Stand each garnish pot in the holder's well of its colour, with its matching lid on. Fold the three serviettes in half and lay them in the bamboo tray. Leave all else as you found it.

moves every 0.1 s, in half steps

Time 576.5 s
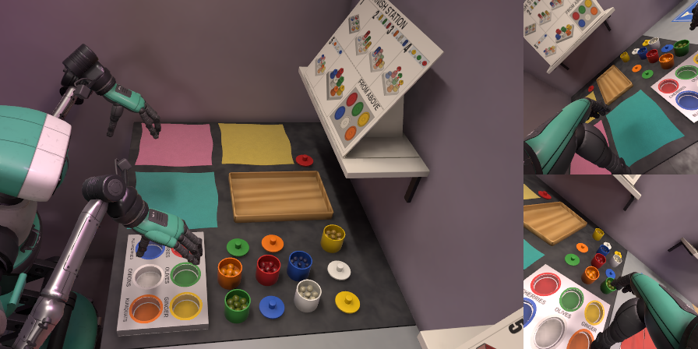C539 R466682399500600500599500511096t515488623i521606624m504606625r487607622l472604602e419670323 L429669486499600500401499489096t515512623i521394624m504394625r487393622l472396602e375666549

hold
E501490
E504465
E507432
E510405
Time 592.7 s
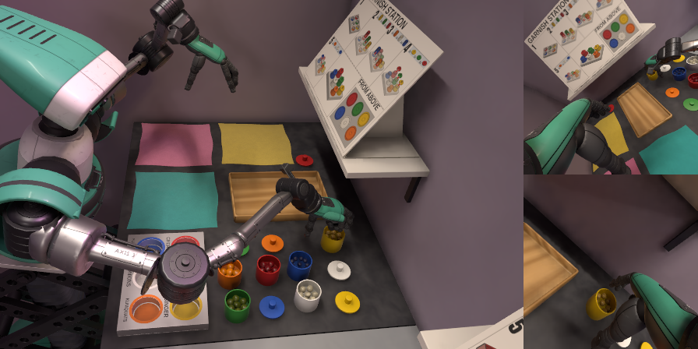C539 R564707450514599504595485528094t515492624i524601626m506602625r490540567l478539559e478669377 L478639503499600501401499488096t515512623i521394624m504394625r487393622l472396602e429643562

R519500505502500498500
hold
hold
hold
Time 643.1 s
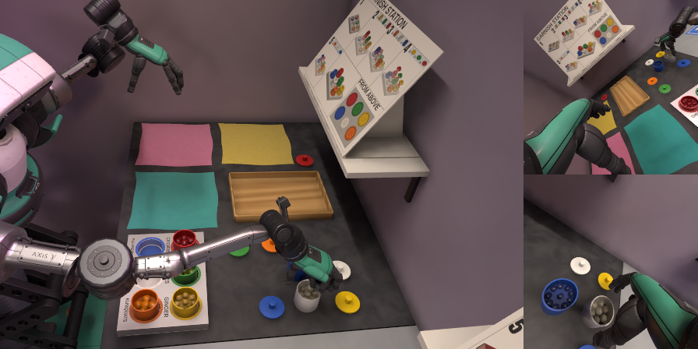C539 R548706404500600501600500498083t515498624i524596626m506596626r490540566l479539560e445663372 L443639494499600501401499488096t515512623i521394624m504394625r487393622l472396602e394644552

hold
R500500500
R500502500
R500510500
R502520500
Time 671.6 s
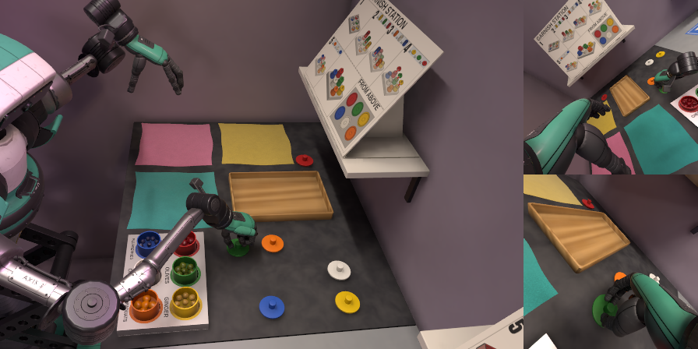C539 R504720443500600500589500545018t515530624i523564625m507563625r490540566l478539560e439677358 L443639494499600501401499488096t515512623i521394624m504394625r487393622l472396602e394644552

Rt500503500i500496500m500495500
Rt500503500i500496500m500495500
Rt500504500i500496500m500495500
Rt500499500i500496500m500500499
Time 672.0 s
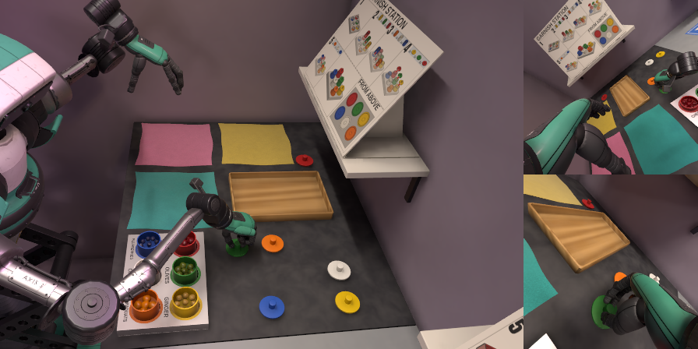C539 R504720443500600500589500545012t515532625i523559625m507559626r490540566l478539560e439677358 L443639494499600501401499488096t515512623i521394624m504394625r487393622l472396602e394644552

Ri500496500m500501499
Ri500496500
Ri500495500
Ri500495500
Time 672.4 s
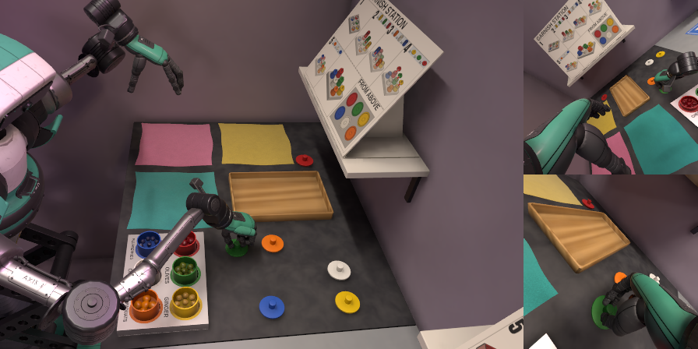C539 R504720443500600500589500545012t515530624i524555626m507560625r490540566l478539560e439677358 L443639494499600501401499488096t515512623i521394624m504394625r487393622l472396602e394644552

Rt500503500i500499500m500499500
Rt500508498i499499498m499497499r500500498l501500498
Rr500500497l501500497
Ri499498499
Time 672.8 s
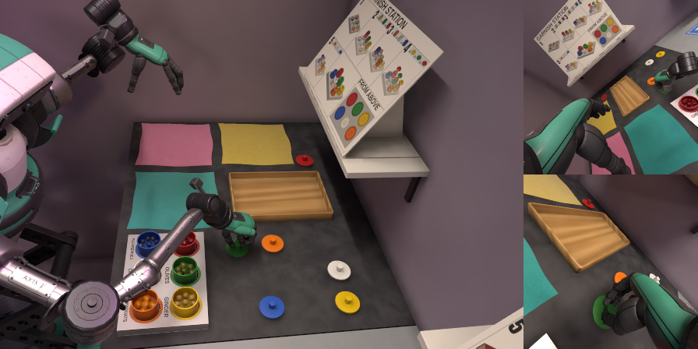C539 R504720443500600500589500545009t515533624i523555625m506560625r490540564l479539558e439677358 L443639494499600501401499488096t515512623i521394624m504394625r487393622l472396602e394644552

Rt500507498i500497499m500496498r500500497l501500497
Rt500508498i499496499m500495498r500500497
Rl501500498
Rr500500497l500500498
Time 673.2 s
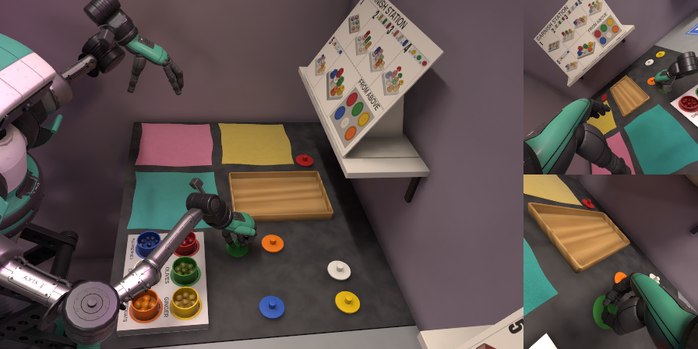C539 R504720443500600500589500545008t515533624i523554625m506560625r490540561l479539555e439677358 L443639494499600501401499488096t515512623i521394624m504394625r487393622l472396602e394644552

R500496500i500496499m500495498l500500498
R500492500
R500484500r500501498l500501498
R498476498
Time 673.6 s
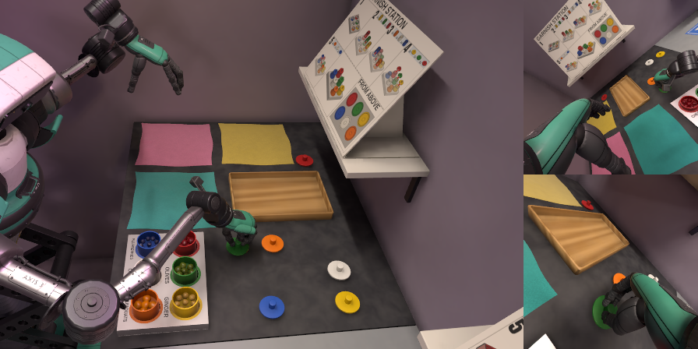C539 R504718443500600500589500545008t515533624i524553625m506560625r490540558l479540553e439676358 L443639494499600501401499488096t515512623i521394624m504394625r487393622l472396602e394644552

R495462497
R491448491i499498499m500494498r499501499l500501499
R484442486
R477444479
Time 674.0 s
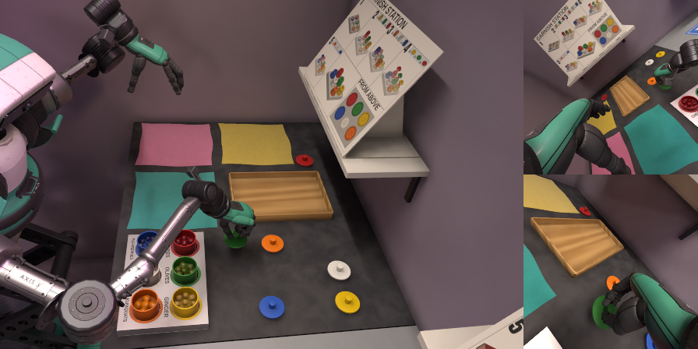C539 R501708441500600500589499545008t515533624i523553625m506559625r490541557l478541552e440673356 L443639494499600500401499488096t515512623i521394624m504394625r487393622l472396602e394644552

R465450471r500501499l500501499
R451454457t500510497i499497499
R442462448t501511497i499496499m499493497r500501499
R437470442498500502500t501513496i499495498m499492496r500501499
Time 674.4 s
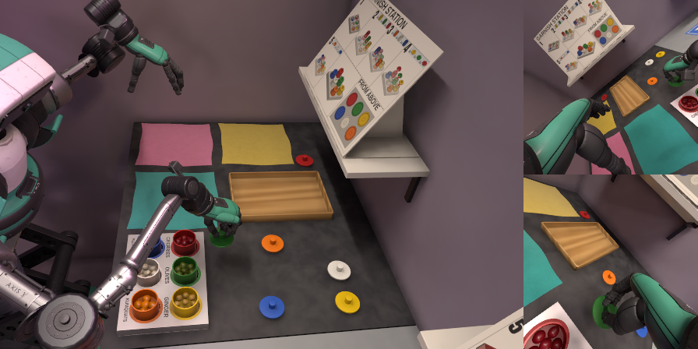C539 R491699432501600500590499545008t515533624i523553625m506559625r490542556l478542551e436669346 L443639494499600500401499488096t515512623i521394624m504394625r487393622l472396602e394644552

R437482444
R442492448
R444500451m500492497
R445502453
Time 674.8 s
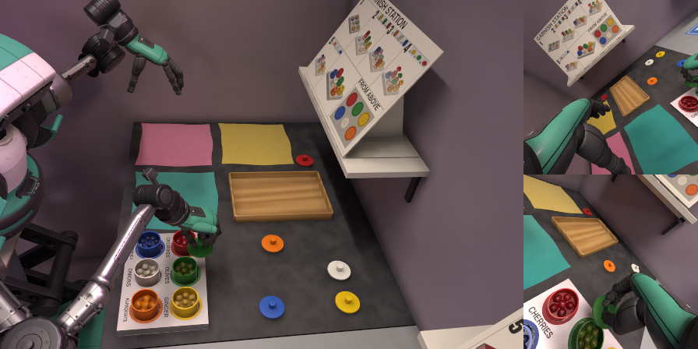C539 R479698421500600500590500545007t515534624i523552624m506559625r490543556l478542551e428668333 L443639494499600500401499488096t515512623i521394624m504394625r487393622l472396602e394644552

R452500460
R463500471
R477500483
Rt500508498i499498499m500493497
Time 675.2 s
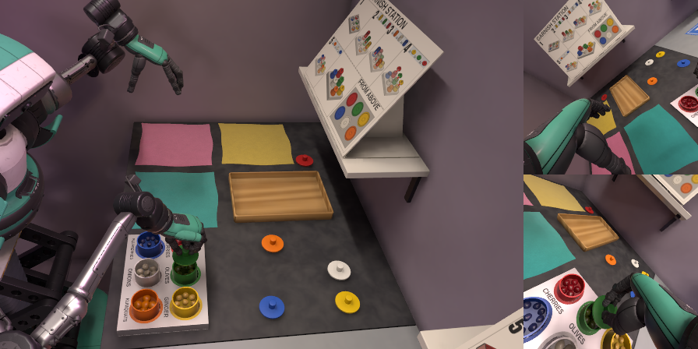C539 R473698416500600500590500545007t515533624i523552624m506559625r490543556l478542551e422667326 L443639494499600500401499488096t515512623i521394624m504394625r487393622l472396602e394644552

R498500498
hold
Rm500494497
R500500500
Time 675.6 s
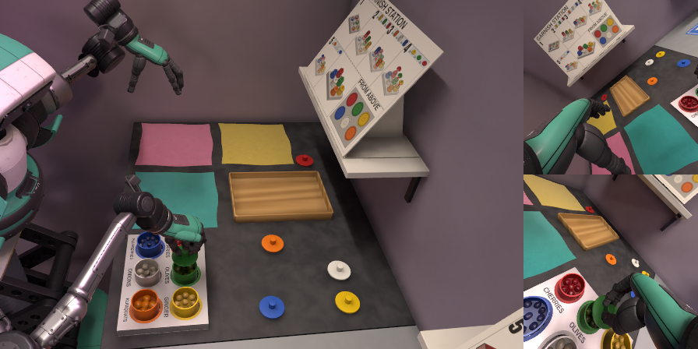C539 R473698416500600500590500545008t515533624i523553624m506559625r490543556l478542551e421667326 L443639494499600501401499488096t515512623i521394624m504394625r487393622l472396602e394644552

R500506500
R500514500
R500520498
R500522498
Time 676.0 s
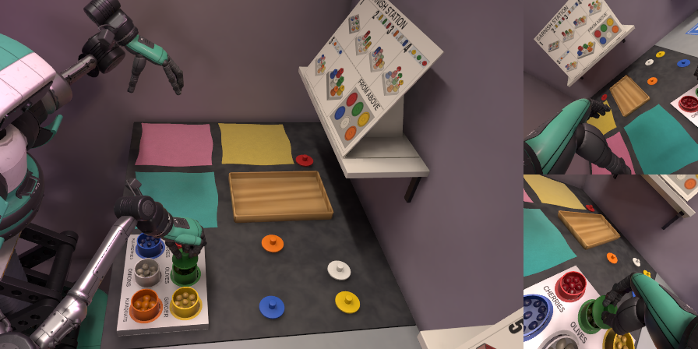C539 R473701415500600500590501545008t515533624i523553624m506559625r490543556l478542551e421668326 L443639494499600501401499488096t515512623i521394624m504394625r487393622l472396602e394644552

R498524500
R498522500
R500516500
R500508500
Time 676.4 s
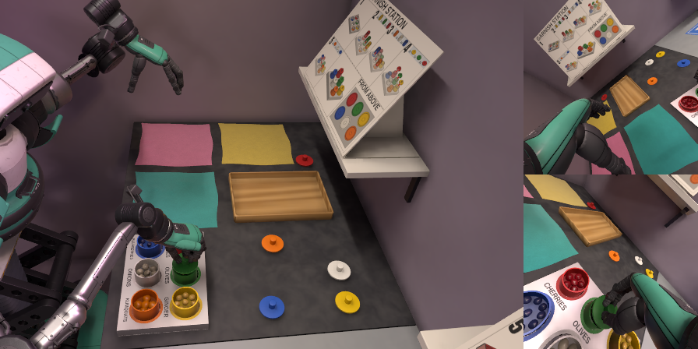C539 R473705415500600500589501545008t515533624i523553624m506559625r490543556l478542551e420669326 L443639494499600501401499488096t515512623i521394624m504394625r487393622l472396602e394644552

hold
Rt499509497i500498500m500493497
hold
hold
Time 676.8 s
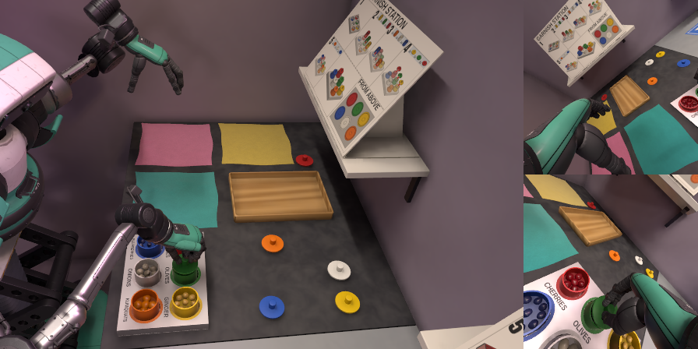C539 R473705415500600500590501545008t515533624i523553625m506559625r490543556l478542551e420669326 L443639494499600501401499488096t515512623i521394624m504394625r487393622l472396602e394644552

R500502500
R500504500
R500506500
R500506500
